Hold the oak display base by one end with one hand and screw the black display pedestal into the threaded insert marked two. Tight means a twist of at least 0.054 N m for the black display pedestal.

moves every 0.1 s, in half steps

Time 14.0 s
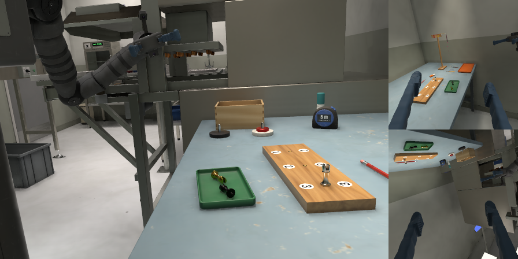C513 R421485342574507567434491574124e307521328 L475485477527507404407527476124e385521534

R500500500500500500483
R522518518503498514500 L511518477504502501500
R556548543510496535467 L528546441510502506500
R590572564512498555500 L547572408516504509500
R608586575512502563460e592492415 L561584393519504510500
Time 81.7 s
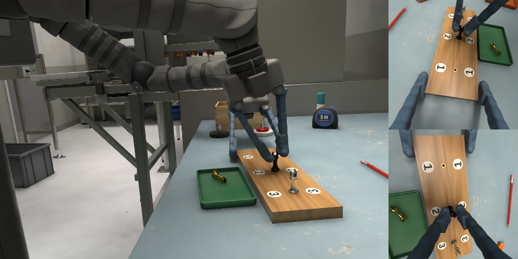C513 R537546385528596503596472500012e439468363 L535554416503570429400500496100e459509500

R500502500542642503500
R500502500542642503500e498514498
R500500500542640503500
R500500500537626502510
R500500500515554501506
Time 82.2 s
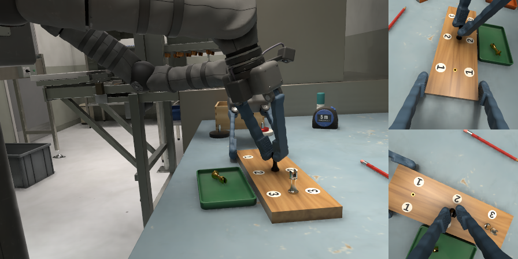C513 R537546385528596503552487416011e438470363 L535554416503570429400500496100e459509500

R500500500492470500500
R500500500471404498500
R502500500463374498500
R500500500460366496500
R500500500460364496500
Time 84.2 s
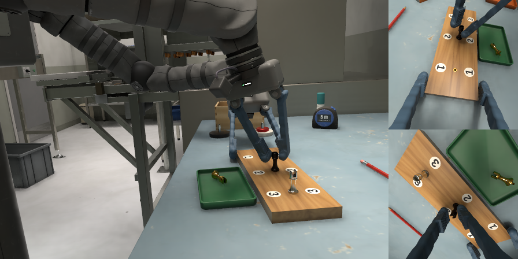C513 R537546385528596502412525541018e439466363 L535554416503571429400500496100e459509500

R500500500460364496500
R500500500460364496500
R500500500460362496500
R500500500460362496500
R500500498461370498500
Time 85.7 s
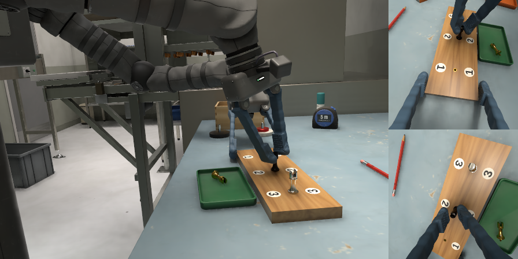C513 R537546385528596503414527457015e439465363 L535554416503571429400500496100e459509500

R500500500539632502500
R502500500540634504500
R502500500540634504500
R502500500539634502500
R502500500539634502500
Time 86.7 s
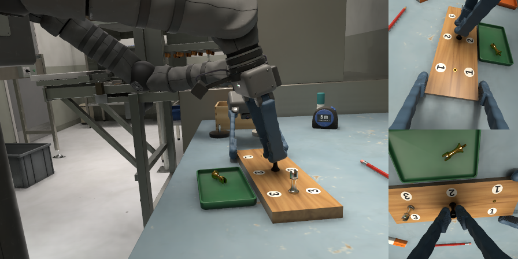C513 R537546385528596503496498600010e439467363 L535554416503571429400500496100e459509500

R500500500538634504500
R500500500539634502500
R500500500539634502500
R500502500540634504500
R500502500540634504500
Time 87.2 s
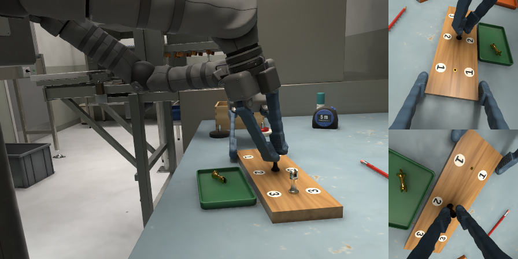C513 R537546385528596503578476558011e439468363 L535554416503571429400500496100e459509500

R500502500540634504500
R500502500540636504500
R500502500540636504500
R500502500540634504500
R500502500539634502500e496514493
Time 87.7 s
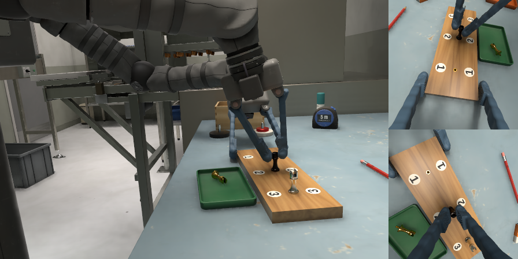C513 R537546385528596503590475463011e439468364 L535554416503571429400500496100e459509500

R500502500539634502500
R500502500535620503507
R500502500515548501500
R502502500489466498500
R502500500471402498500
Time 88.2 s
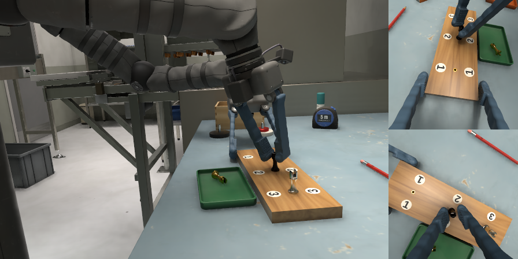C513 R537546385528596503562484424018e438470363 L535554416503571429400500496100e459509500

R500498500464374496500
R500498500460366496500
R500500498460364496500
R500500500460362496500
R500500500458362497500
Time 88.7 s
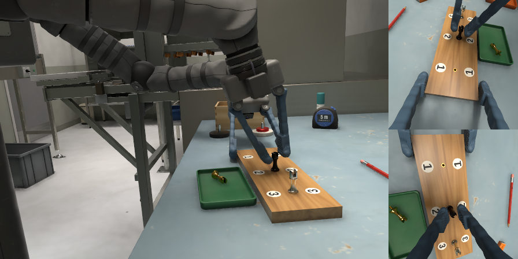C513 R537546385528596503594472519018e438469363 L535554416503571429400500496100e459509500

R500500500458362497500
R500500500458362497500
R500500500460362496500
R502500500460362496500
R502500500460362496500
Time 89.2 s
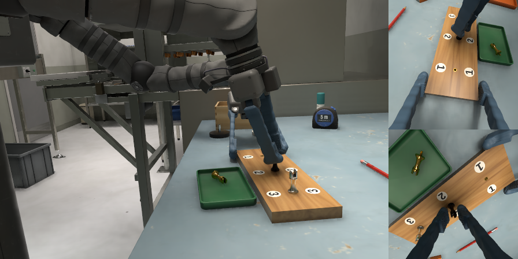C513 R537546385528596503533488594018e439468363 L535554416503571429400500496100e459509500

R502500500458362497500
R500500500458362497500
R500500502458362497500
R500500500460362496500
R500500500461362498500
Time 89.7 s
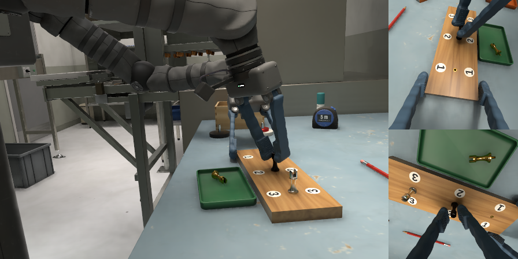C513 R537546385529596503440516579018e439467363 L535554416503571429400500496100e459509500

R500500498461362498500
R500500500458362497500
R500500500458362497500
R500498500460362496500
R500498500460364496500
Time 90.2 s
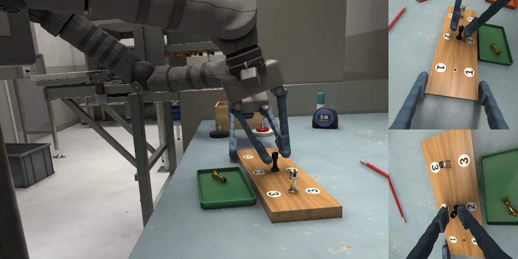C513 R537546385529596503405529489018e439466363 L535554416503571429400500496100e459509500

R500500500460364496500
R500500500458362497500
R500500500463376498490
R500500500485448499500
R500502500511530502500
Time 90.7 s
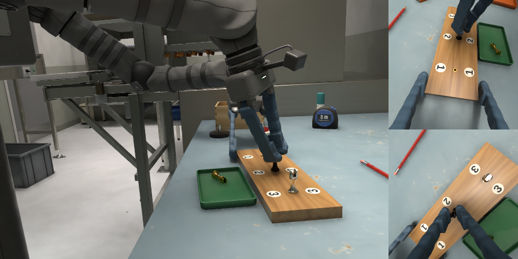C513 R537546385529596503440520423012e439465362 L535554416503571429400500496100e459509500

R500500500529596502500
R500500500536624504500
R500500500540632504500e498510500
R500500500540634504500
R500500502539634502500
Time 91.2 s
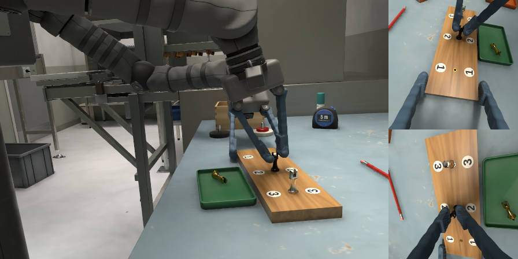C513 R537546385528596503404528501011e439466363 L535554416503571429400500496100e459508500

R500500500539634502500
R500500502539634502500
R502500500539636502500
R502504500540636504500
R502504500540636504500
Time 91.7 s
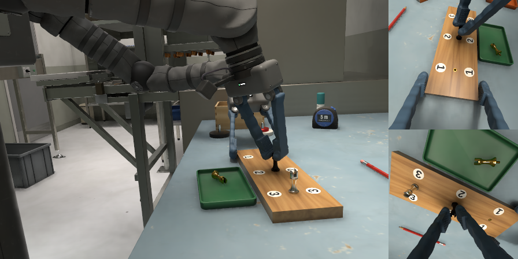C513 R537545385528596502441515579011e439467363 L535554416503571429400500496100e459509500

R502504500540634504500
R500504500539634502500
R500504500539634502500
R500502498540636504500
R500502498540636504500
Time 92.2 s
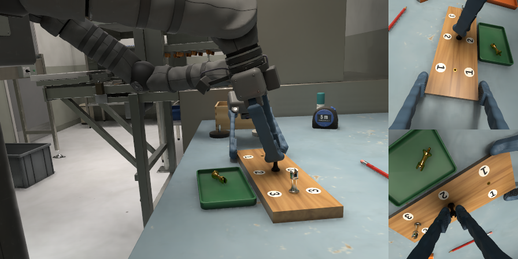C513 R537546386528596503540486591011e439468363 L535554416503571429400500495100e459509500

R502502498540636504500
R502502498540634504500
R502502498540634504500
R502502498540634504500
R500502498539636502500
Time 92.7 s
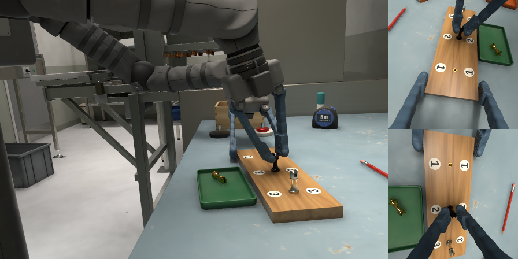C513 R537546386528596503595472514012e439468365 L535554416503571429400500496100e459509500

R500502498539636502500
R500502498540636504500
R500502498540634504500e498512500
R500502498538628504500e496514501
R500500500527592502500
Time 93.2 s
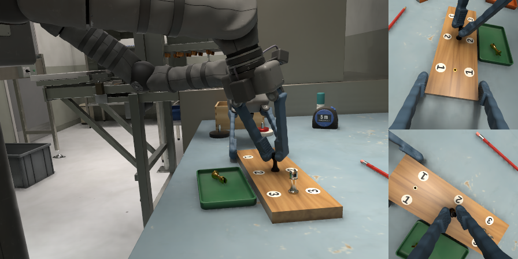C513 R537546385528596503565484426011e438470364 L535554416503570429400500496100e459509500

R500500500515552501500
hold
hold
hold
hold
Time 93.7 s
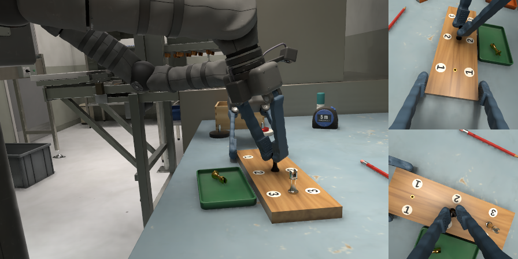C513 R537546385528596503554487417011e438471364 L535554416503570429400500496100e459509500

R500500500487458499510
R500500500475414497506
R500500500465380497500
R500500500462370496500
R500500500460366496500
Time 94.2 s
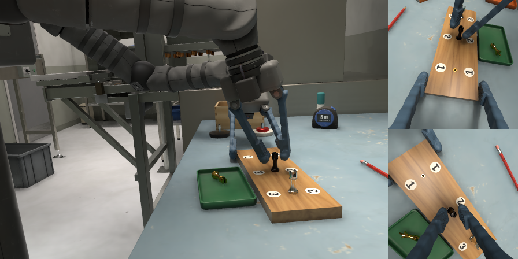C513 R537546385528596503591474469019e438470363 L535554416503570429400500496100e459508500

R502500500460366496500
R502500500460364496500
R502500500460366496500
R500500500461366498500
R500500500461366498500
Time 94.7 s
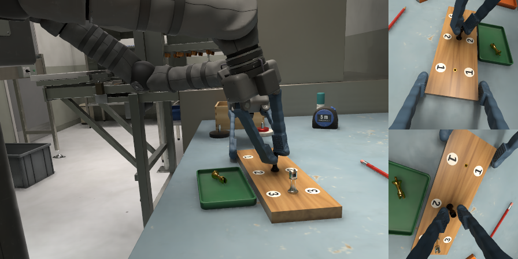C513 R537546385528596503574477563017e439469364 L535554416503571429400500496100e459508500

R500500502460364496500
R500500500460364496500
R500500500460364496500
R500498498460366496500
R500498500460366496500
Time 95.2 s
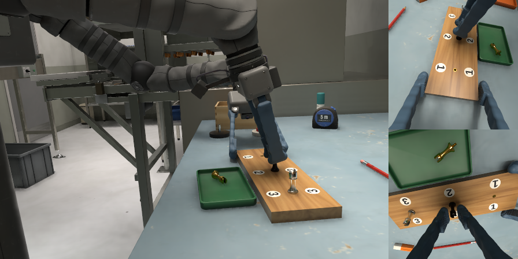C513 R537546385528596502489501599017e439468364 L535554416503570429400500496100e459508500

R500500498460366496500
R500500502461364498500
R500500500461364498500
R500500500461364498500
R500500500460364496500
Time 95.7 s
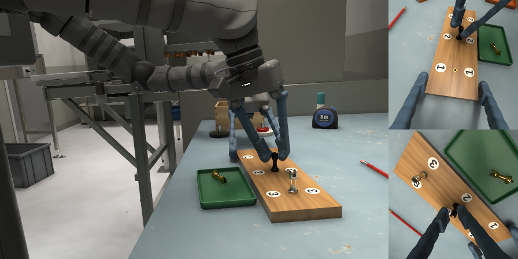C513 R537546385528596503414524545017e439467364 L535554416503571429400500496100e459508500

R500500500460366496500
R500500500460366496500
R500500500460366496500
R500500500460364496500
R500500500461364498500
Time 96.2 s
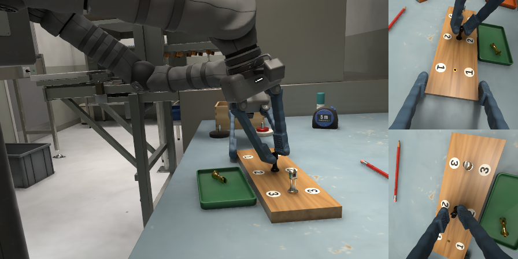C513 R537546386529596503418526449017e439466362 L535554416503570429400500496100e459508500

R500500498465380497491
R500500500485452499500
R500500500511536502500
R500500500529600504500
R500500500538628504500
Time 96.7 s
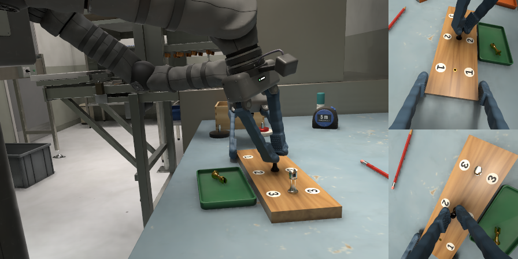C513 R537546385528596503425524438011e439465363 L535554416503571429400500496100e459508500

R500500500540636504500
R500500500541638501500
R502500502541640501500
R502500502541640501500e497512497
R502500502542640503500
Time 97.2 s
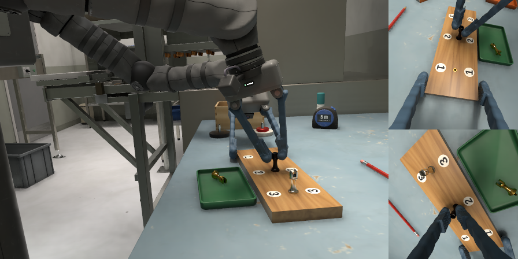C513 R537546385528596502414524544011e439466363 L535554416503571429400500496100e459508500

R502500500542640503500
R502500500541640501500
R502500500539640502500
R502500498540640504500
R500500500540640504500
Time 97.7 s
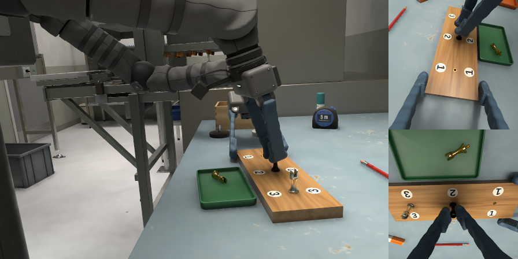C513 R537546386528596503482503598010e439468364 L535554416503571429400500496100e459509500

R500500498542640503500
R500502498542640503500
R500502498542640503500
R500502498540640504500
R500502498542640503500
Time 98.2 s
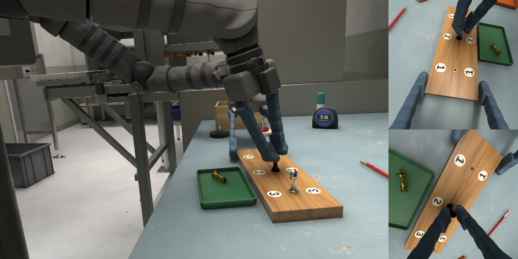C513 R537546386528596503578476558011e439468364 L535554416503571429400500496100e459509500

R500504498542640503500
R500504498542640503500
R500504498542640503500
R500504498542640503500
R500504500542640503500
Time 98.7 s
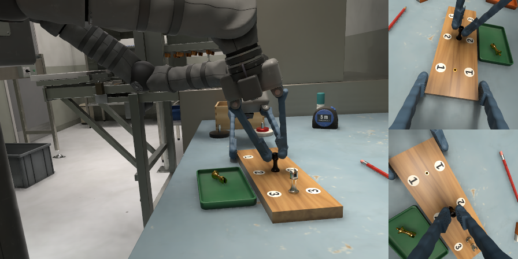C513 R537546385529596503588475460011e438469363 L535554416503571429400500496100e459509500

R500504500542640505500
R500504500540634504500
R500504500529596502500
R500504500515554501500
hold
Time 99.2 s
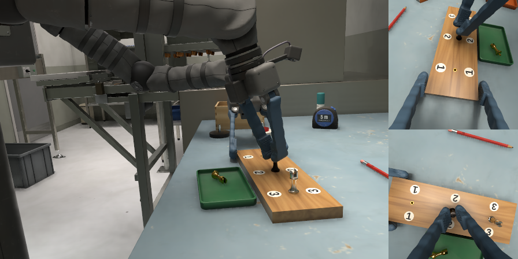C513 R537546385529596503539491408010e438470362 L535554416503571429400500496100e459509500

hold
hold
hold
R500504500490458500508
R500504500477416499500
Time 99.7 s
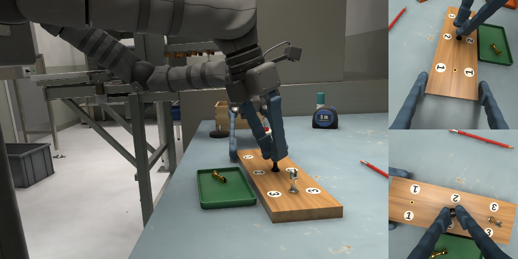C513 R537546385528596503547489412010e438470363 L535554416503571429400500496100e459509500

R500504500467382497500
R500504500464370496500
R500504500462366494500
R500500500462366494500
R500498500462366494500
